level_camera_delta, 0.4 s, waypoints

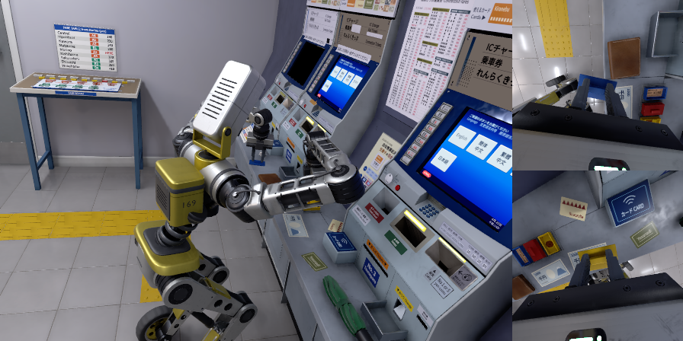R 287 605 1076, 20 98 1, 4 0 -100, 29. L 79 636 1400, 1 98 21, 100 0 -5, 29. Base. Camera 778, 5 44 89, 99 -11 0

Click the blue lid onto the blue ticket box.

R501502502500512500495 L533507498500500500495
